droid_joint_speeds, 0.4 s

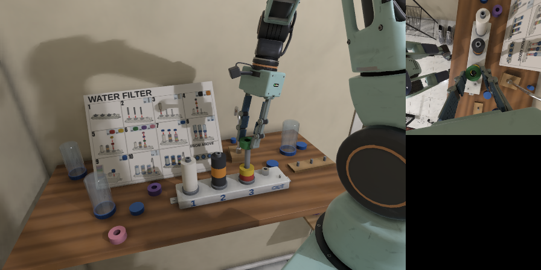R joints 11 17 -25 119 24 55 -135, 373 -153 1035, 3 25 -97, 99 -12 0, 41. Torso joints 414. Base. Camera 0 336 1367, 67 -58 -47, -68 -74 -5

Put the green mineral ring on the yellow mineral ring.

[0.03, 0.06, 0.02, 0.03, 0.05, -0.07, -0.07, 0.77, 0.000, 0.000, 0.000, 0.000]
